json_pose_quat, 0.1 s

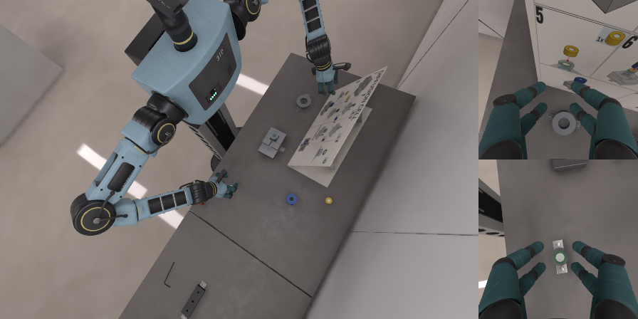R 218 -249 64, 7 42 -90, 99 -15 0, 41, tips 19 -29 131, 19 29 131, -19 28 131, -19 -28 131. L 390 320 125, 32 8 -94, 26 -97 0, 36, tips 19 26 131, 19 -26 131, -19 -25 131, -19 26 131. Base. Camera 516 -283 995, -32 15 -94, 83 53 -19
{"right": {"position": [0.218, -0.249, 0.064], "rotation": [0.142, -0.741, -0.635, -0.166], "gripper": 0.041, "thumb": [0.019, -0.029, 0.131], "index": [0.019, 0.029, 0.131], "middle": [-0.019, 0.028, 0.131], "ring": [-0.019, -0.028, 0.131]}, "left": {"position": [0.390, 0.320, 0.125], "rotation": [0.020, -0.977, -0.128, -0.168], "gripper": 0.036, "thumb": [0.019, 0.026, 0.131], "index": [0.019, -0.026, 0.131], "middle": [-0.019, -0.025, 0.131], "ring": [-0.019, 0.026, 0.131]}, "base": [0.000, 0.000, 0.000]}

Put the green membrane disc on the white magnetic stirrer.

{"right": {"position": [0.222, -0.241, 0.049], "rotation": [0.143, -0.739, -0.637, -0.165]}, "left": {"thumb": [0.019, 0.027, 0.131]}}
